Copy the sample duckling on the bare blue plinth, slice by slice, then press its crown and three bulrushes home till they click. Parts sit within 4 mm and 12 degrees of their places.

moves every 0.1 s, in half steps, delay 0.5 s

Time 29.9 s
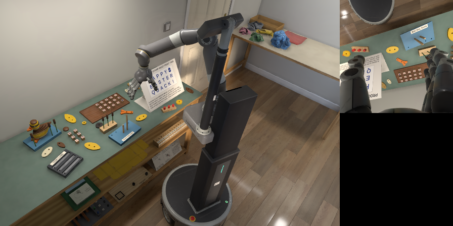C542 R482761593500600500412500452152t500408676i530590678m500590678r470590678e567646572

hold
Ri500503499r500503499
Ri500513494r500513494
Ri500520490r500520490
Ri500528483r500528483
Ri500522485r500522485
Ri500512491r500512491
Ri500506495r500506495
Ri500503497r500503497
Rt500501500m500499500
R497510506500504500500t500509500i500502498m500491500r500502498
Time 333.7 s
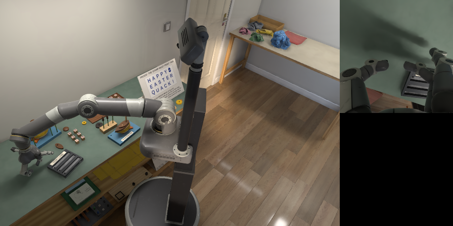C542 R333830478500600500528500596033t500471658i530598675m500527660r470625657e420720500

R550500528501442499500
R547500529500442500500
R545502529500442500500e512470545
R540502530501442499500e512478545
R533500532501442499500
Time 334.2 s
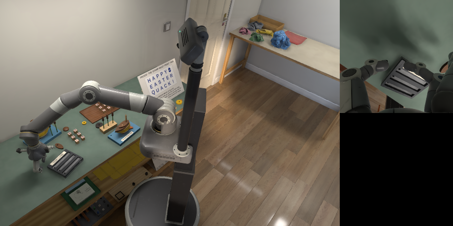C542 R345827484500600501485499599033t500471658i530623658m500527660r470625657e422705508

R529500533500442500500
R524500536500442500500
R519502538501442499500
R511502538500442500500
R505502538500442500500
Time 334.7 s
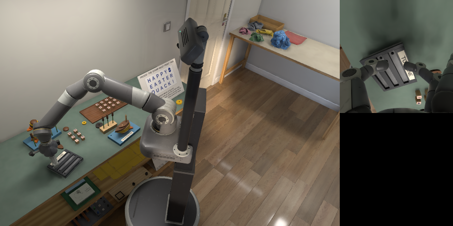C542 R357827492498600502434498575033t500471658i530625657m500527660r470625657e426694519

R501500542500442500500
R495500543500442500500e507514548
R490502546500442500500
R486502547500442500500
R480500547500442500500
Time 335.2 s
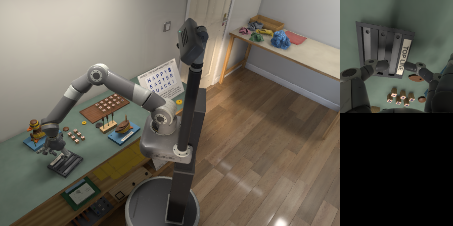C542 R362828502497600501404497528033t500471658i530625657m500527660r470625657e429691530

R476500546500442500500
R471502547500442500500
R469502550500442500500
R469502545500446500500
R473502540500452500500
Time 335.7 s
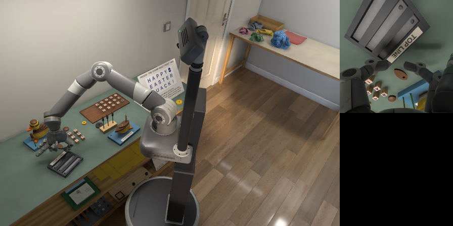C542 R359828514497600499404497472033t500471658i530625657m500527660r470625657e432694542

R477500533500460500500
R479500527501468501500
R485502519501478501500
R492502512500486500500
R496500507
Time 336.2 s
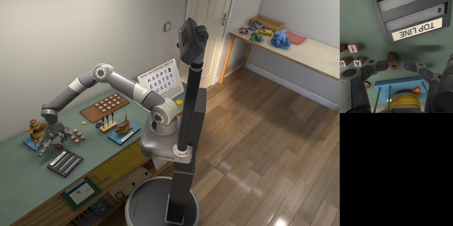C542 R351828527498600497432497426033t500471658i530625657m500527660r470625657e432703550

hold
hold
hold
R493524504e496522499
R487548507503500500500e490546496
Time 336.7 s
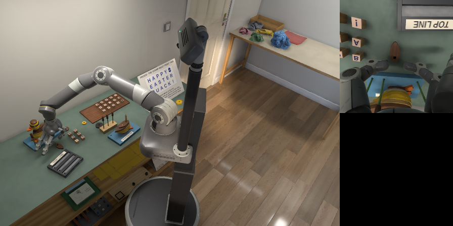C542 R347828532499600497452497412033t500471658i530625657m500527660r470625657e431708551

R492554506e490546496
R496542502e491532495
R500526500
R500516500
hold
R500502500
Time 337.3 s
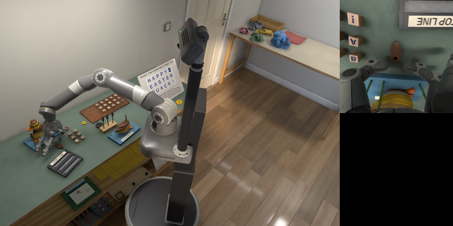C542 R346834533499600498451497413033t500471658i530625657m500527660r470625657e430713551

hold
hold
Rt500505500m500495500
hold
Rt500505500
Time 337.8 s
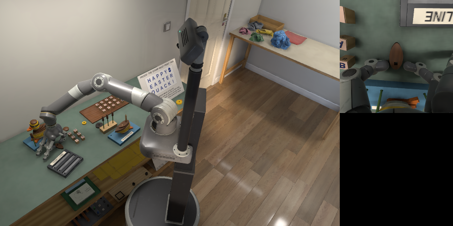C542 R345841534499600498451498413033t500471658i530625657m500527660r470625657e428719550

Rt500504500m500495500
Rm500495500
Rt500498500m500499500
Rt500500498i500498502m500497498r500497503
Rt500501498i500494505m500496497r500493506
Rt500504498i500491507m500494498
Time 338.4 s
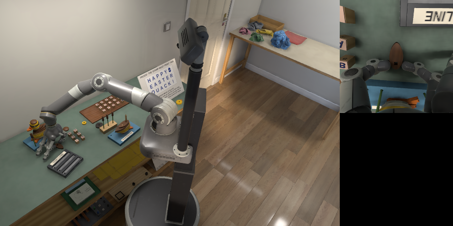C542 R345841534499600498451498413024t500475658i530625657m500522660r470625657e428719550

Ri500492507r500492506
Ri500492506r500492506
Ri500492506m500495498r500492506
Rr500492505
R503496500t500507497m500490495
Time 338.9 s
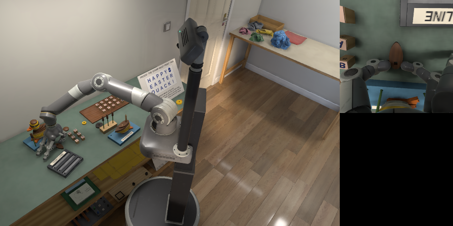C542 R345841534499600498451498413023t500475658i530623659m500520660r470622659e428719550

R503490500500498500500t500511495i500498501m500483491r500496502
R503480500t500514493i500497502m500479488r500493504
R504470501500498500500i500496502r500492505
R510454504500494500500t500515493i500495503m500478488r500492504
R520440505499490499500i500495503r500494503
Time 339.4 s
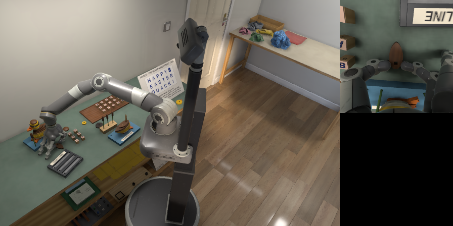C542 R345841534499600498451498413022t500475658i530610668m500520660r470610668e428719550

R534444510499482499500i500495503
R551460513500472500500r500497501
R561478517500468500500
R564490517499466499500
R563498518500466497500e535476539
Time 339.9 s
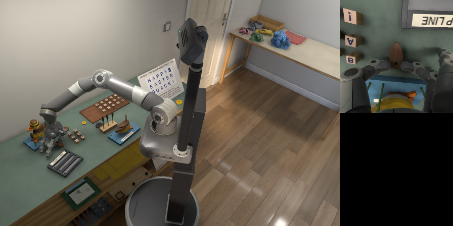C542 R347834534498600498454498411022t500475659i530605672m500520660r470600674e430712552

R563500518500466497500
R564500517499466499500
R564500517499466499500
R563500518501466499500
R561500517501466499500
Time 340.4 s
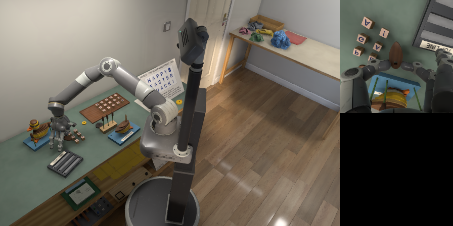C542 R361824538499600498478497402022t500475659i530600674m500520660r470595676e439698560

R563502515499466499500
R564504517499466499500
R563514518500466500500e533492526
R564528517500468500500
R553542514500474497500
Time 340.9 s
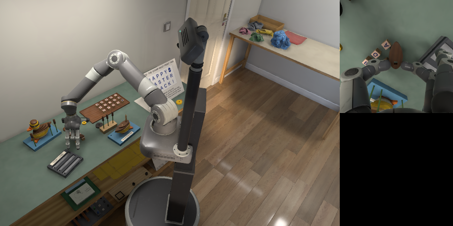C542 R378824542500600498512498401022t500475659i530600674m500520660r470595676e449691569

R533550509500482497500
R517550505500490500500
R509538503500496500500
R504526501
R500518500
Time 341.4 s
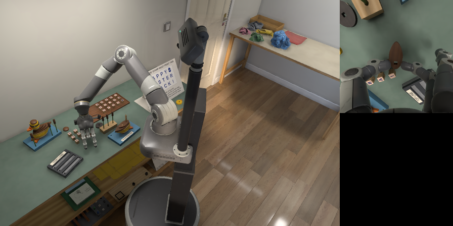C542 R396828547501600498543498410022t500475659i530600674m500520660r470595676e458687575

R500510500
R503506500
Rt500515491i500499500m500479489r500498501
hold
hold
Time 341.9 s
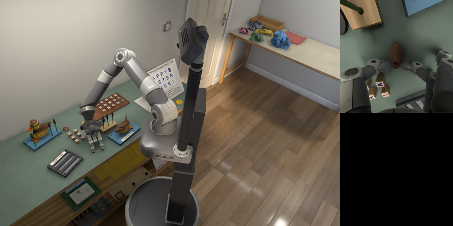C542 R401839548502600498551497414022t500475659i530600674m500520660r470595676e456693577

R501504499504498501500t500508496m500489495r500499500
Rt500500501m500499500r500501500
Rt500498500m500501500r500501500
Rt500497500m500503500r500500501
Rt500495500m500505500r500498501
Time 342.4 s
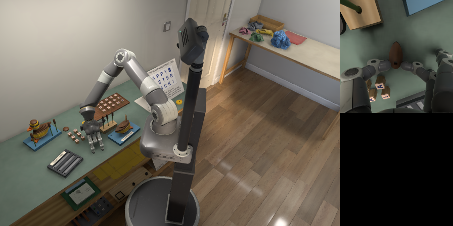C542 R401840549502600496551496414022t500475659i530600674m500520660r470596675e456695578

Rt500494499i500505497m500507500r500506497
Rt500497499i500508496r500514492
Ri500522485r500515492
Rt500501499i500518487r500518488
Rr500515488
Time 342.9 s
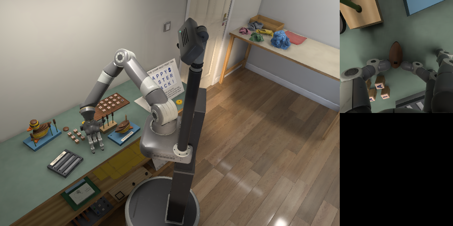C542 R401840548502600497552496415024t500474660i530601674m500521660r470598675e456695578

Ri500506495
hold
Ri500502498
hold
hold
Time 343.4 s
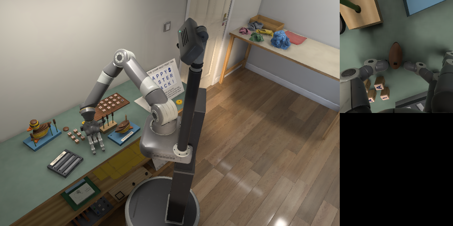C542 R401841548502600498552497415035t500470658i530618663m500527660r470614666e456694577

R496478502500512500500i500504497
R490458504500524500500i500503497e517478502
R486456506500536500500i500503497
R483466506500546500500
R479474508500552500500
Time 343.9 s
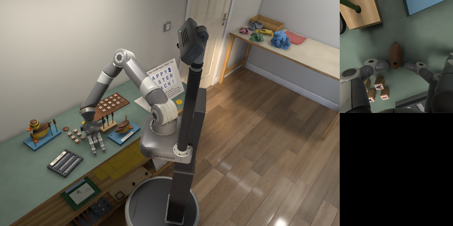C542 R401840548502600498552498415034t500470658i530622659m500527660r470624657e455694577

R478480506500556500500
R479482508500558500500
R479484508500558500500
R482488505499558501500e498496496
R485492505499560501500
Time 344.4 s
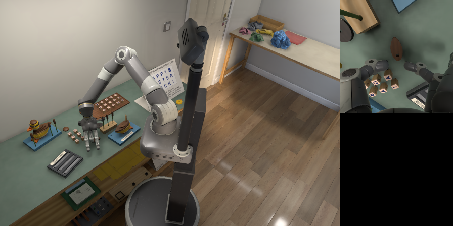C542 R398832550501600498528498404034t500470658i530624657m500527660r470624657e458689576

R486496506500558500500
R487498505500558500500
R490500502500558500500
R494498500500558500500
R497498503500558500500e494492489
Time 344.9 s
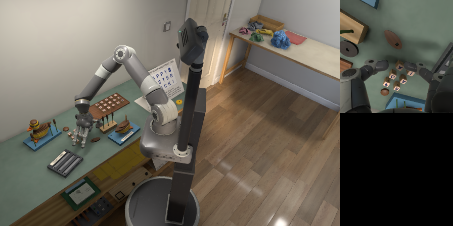C542 R392827551499600498472498404034t500470658i530624657m500527660r470624657e457686574

R499500501500558500500
R503500500500558500500
R504500498501558501500
R507500496501558501500
R510500496500558500500
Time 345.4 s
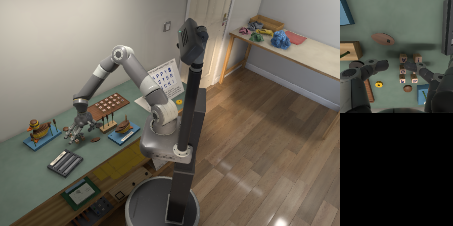C542 R389827552498600498425497434034t500470658i530624657m500527660r470624657e455684569

R513500495500558500500e498486484
R514498497500558500500e500486483
R518500495500558500500
R518500495500558500500
R518500492500558500500
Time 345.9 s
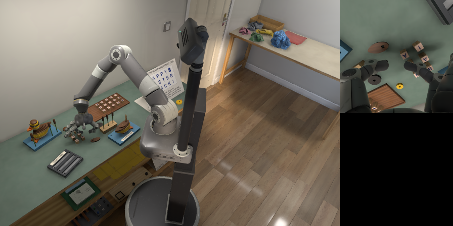C542 R390827552497600500401497485034t500470658i530624657m500527660r470624657e453680564

R521502492500558500500
R520504494500554500500
R520506494500548500500
R517504497500538500500
R511502497500530500500
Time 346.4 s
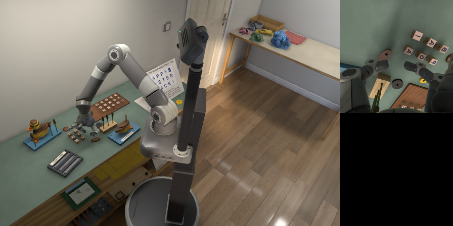C542 R394827551497600502409497541034t500470658i530624657m500527660r470624657e451676558

R508502497500522500500
R507502498500514500500
R504502498500506500500
hold
hold
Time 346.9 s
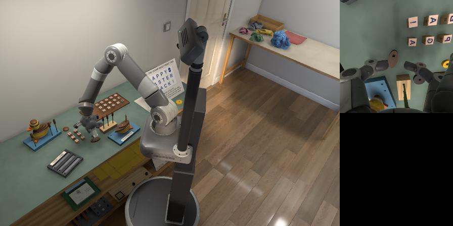C542 R399828550498600502438497579034t500470658i530624657m500527660r470624657e449673551

R506526503m500499500e489518509
R510550507
R507554507
R501542501
R501528499
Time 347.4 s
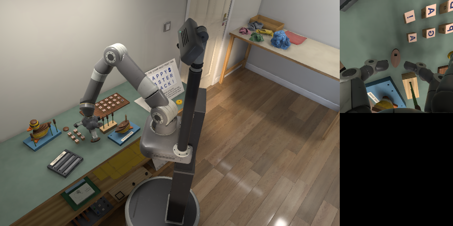C542 R401828549498600503448497586034t500470658i530624657m500527660r470624657e449672549

R500518500
hold
hold
hold
hold
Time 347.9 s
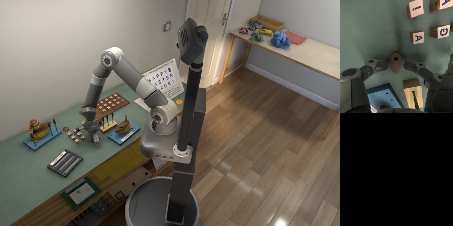C542 R402839550499600502448497585033t500470658i530624657m500527660r470624657e444679550

Rt500504500m500495500
Rt500505500
Rm500495500
Rt500504500m500495500
Rt500499500m500495500
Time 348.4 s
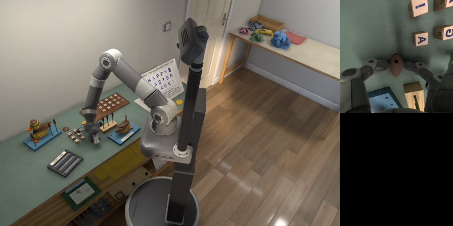C542 R402841550499600503448497585033t500470658i530624657m500527660r470624657e442681550

Rt500500499i500499501m500497498r500499501
Rt500501498i500493506m500495497r500496504
Rr500493506
Rt500504498i500492506m500495498r500492506
Ri500492506r500492506
Ri500492506r500492506
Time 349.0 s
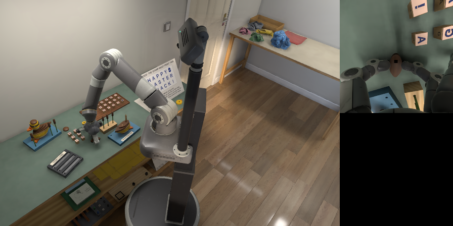C542 R402841550498600503448497585024t500474659i530624657m500521661r470624657e442681550

Ri500492505r500492505
Ri500492505r500492505
Rt500505498i500494504m500493497r500492505
R501494501t500508497m500490495r500495503
R501484501i500498501m500489495r500498501
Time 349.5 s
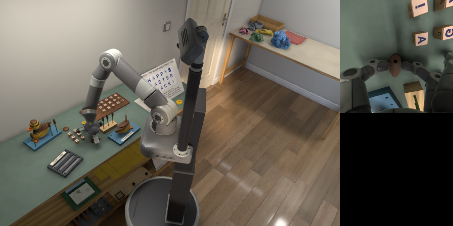C542 R402841550499600503448497585024t500473658i530614665m500520660r470615664e442681550

R500470500m500488494
R501458499t500509496m500487494
R503440503500504500500m500486493
R503424506500508500500t500510496m500485493
R506406508500510500500t500510495i500499501r500499501e560440504
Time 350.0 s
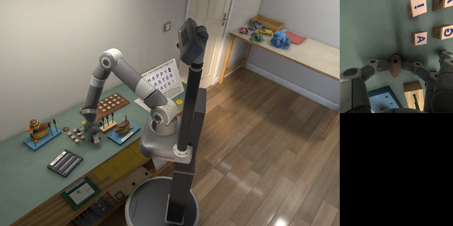C542 R402840550498600503448497585024t500474658i530606671m500520660r470605671e443681550

R507396513499516499500t500511495i500498501m500484492r500498501
R510394518499524499500
R513398524499530499500i500497502m500482490r500497502
R519420532499544499500t500512494i500497502m500481490r500497502
R525446540499556499500
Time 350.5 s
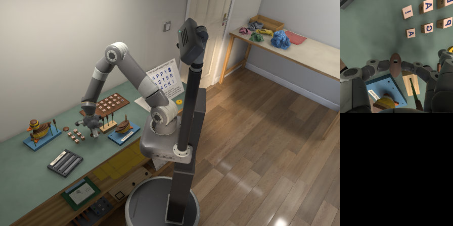C542 R403824551498600503452496587023t500474658i530605671m500521660r470605671e451670549

R529466545500562497500t500513493i500497501m500480489r500497502
R529476542500562497500
R531480537500562500500t500514493i500497501m500479488r500496502e521488498
R532482536500562500500i500497502m500478488
R535484536500562500500
